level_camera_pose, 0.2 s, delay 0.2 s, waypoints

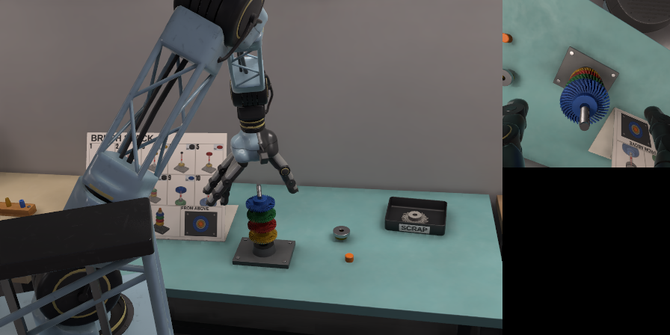R -45 779 1344, 0 100 0, -98 0 -20, 152, tips 0 -89 177, 30 125 157, 0 89 179, -30 124 157. Camera 975, -4 47 88, 100 8 0
R489695586500600500402500480152t500500500i500500500m500500500r500500500

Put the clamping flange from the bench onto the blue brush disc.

R489688586500600501402500480152t500497499i500499500m500502500r500499501
